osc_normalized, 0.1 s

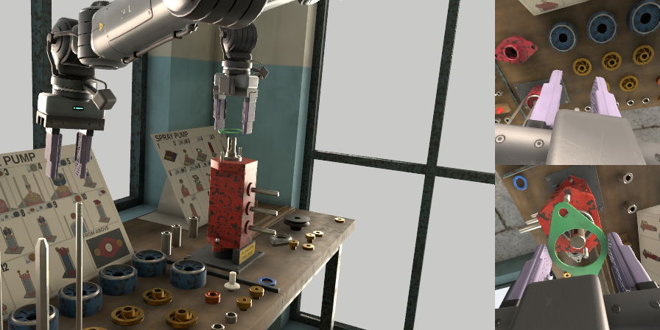R 269 -160 329, 0 0 -100, 97 22 0, 69. L 200 275 276, 6 7 -100, -7 -99 -7, 36. Base. Camera -564 612 452, 70 -69 -18, -70 -72 7

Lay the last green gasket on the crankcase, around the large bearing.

[-0.002, -0.001, -0.073, 0.001, -0.014, -0.014, -0.36, 0.000, 0.000, 0.000, 0.000, 0.000, 0.000, 0.23, 0.000, 0.000, 0.000]
